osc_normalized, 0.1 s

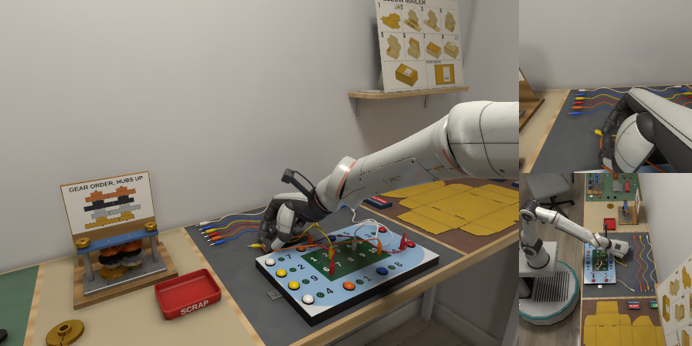R 693 -4 4, 19 53 -83, 94 -33 0, 0, tips 20 50 150, 28 67 154, 9 63 90, -14 60 80, -31 59 72. Base. Camera 90 313 419, 84 -44 -31, -48 -88 -3

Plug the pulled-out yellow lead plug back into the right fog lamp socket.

[0.000, 0.000, 0.000, 0.000, 0.000, 0.000, 1.00, 0.000, -0.025, 0.006, -0.006, 0.063, 0.013, 0.000, -0.021, 0.023, 0.001, -0.001, 0.016, 0.005, -0.017, 0.016, 0.000, 0.000, 0.000]
